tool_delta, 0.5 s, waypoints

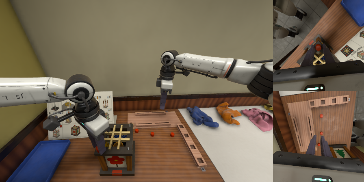R 143 347 438, 0 100 0, -20 0 -98, 18. L -146 380 224, 0 100 0, -81 0 59, 32. Base. Camera 1374, 0 50 87, 100 0 0

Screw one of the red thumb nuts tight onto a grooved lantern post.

R500500500 L500500500500500436496 B500500500
